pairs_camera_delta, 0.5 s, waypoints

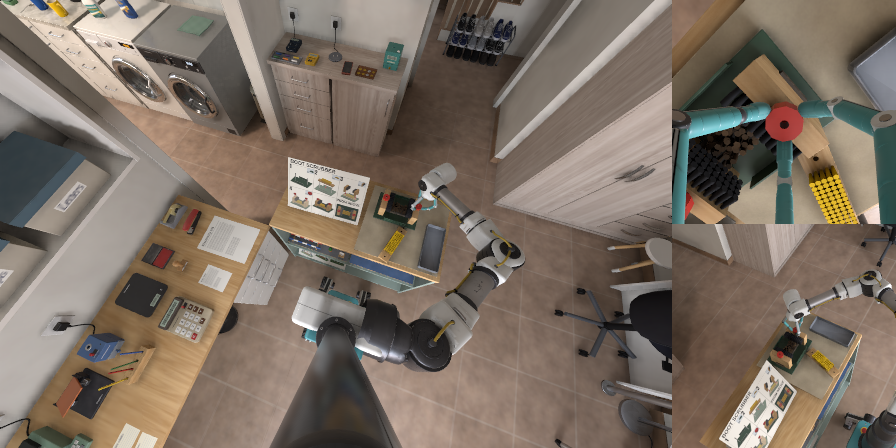R 428 -91 1163, 1 36 93, -1 93 -36, 30, tips 0 -21 199, 19 11 199, -19 11 199. Base. Camera 1185, -1 -36 -93

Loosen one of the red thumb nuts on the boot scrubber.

position x=+0 y=+0 z=+0 rotation rx=+0.6 ry=+12.8 rz=+33.5 grip=+9 thumb thumb_x=+0 thumb_y=-5 thumb_z=+0 index index_x=+4 index_y=+3 index_z=+0 middle middle_x=-4 middle_y=+2 middle_z=+0 | base forward=+0 left=+0 turn_left=+0.0
